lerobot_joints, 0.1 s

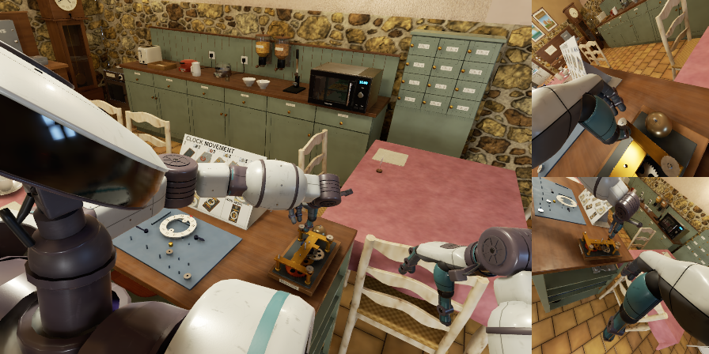R joints 10 55 26 124 75 -89 -10, 495 -456 250, 0 0 -100, 87 50 -1, 119, tips 21 -14 152, 30 130 154, 6 130 155. L joints 93 0 -97 62 48 -94 113, 828 -107 105, 3 3 -100, -66 -75 -4, 35, tips 24 -30 154, 34 -85 155, 9 -85 154. Torso joints 542. Base. Camera -108 -245 837, 83 25 -50, 30 -95 3
{"right_j1.pos": 10.1, "right_j2.pos": 54.5, "right_j3.pos": 25.6, "right_j4.pos": 123.9, "right_j5.pos": 75.0, "right_j6.pos": -89.3, "right_j7.pos": -10.1, "right_grip.pos": 100, "right_thumb_x.pos": 21.3, "right_thumb_y.pos": -13.6, "right_thumb_z.pos": 151.9, "right_index_x.pos": 29.9, "right_index_y.pos": 129.6, "right_index_z.pos": 153.6, "right_middle_x.pos": 5.7, "right_middle_y.pos": 130.3, "right_middle_z.pos": 154.5, "left_j1.pos": 93.0, "left_j2.pos": 0.5, "left_j3.pos": -97.0, "left_j4.pos": 61.6, "left_j5.pos": 48.1, "left_j6.pos": -94.4, "left_j7.pos": 113.2, "left_grip.pos": 29, "left_thumb_x.pos": 24.0, "left_thumb_y.pos": -29.7, "left_thumb_z.pos": 153.6, "left_index_x.pos": 33.9, "left_index_y.pos": -84.9, "left_index_z.pos": 154.8, "left_middle_x.pos": 8.9, "left_middle_y.pos": -85.1, "left_middle_z.pos": 154.2, "t1.pos": 542.2, "forward.pos": 0.0, "left.pos": 0.0, "turn_left.pos": 0.0}

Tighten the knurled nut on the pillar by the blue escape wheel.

{"right_j1.pos": 10.1, "right_j2.pos": 54.6, "right_j3.pos": 25.6, "right_j4.pos": 123.8, "right_j5.pos": 75.0, "right_j6.pos": -89.3, "right_j7.pos": -10.1, "right_grip.pos": 100, "right_thumb_x.pos": 21.2, "right_thumb_y.pos": -13.5, "right_thumb_z.pos": 151.9, "right_index_x.pos": 30.0, "right_index_y.pos": 129.5, "right_index_z.pos": 153.6, "right_middle_x.pos": 5.7, "right_middle_y.pos": 130.2, "right_middle_z.pos": 154.5, "left_j1.pos": 92.7, "left_j2.pos": 0.1, "left_j3.pos": -96.9, "left_j4.pos": 61.9, "left_j5.pos": 48.2, "left_j6.pos": -95.0, "left_j7.pos": 113.4, "left_grip.pos": 26, "left_thumb_x.pos": 21.4, "left_thumb_y.pos": -32.1, "left_thumb_z.pos": 153.0, "left_index_x.pos": 33.8, "left_index_y.pos": -81.9, "left_index_z.pos": 154.3, "left_middle_x.pos": 8.8, "left_middle_y.pos": -83.6, "left_middle_z.pos": 154.2, "t1.pos": 542.1, "forward.pos": -0.1, "left.pos": 0.1, "turn_left.pos": 0.0}
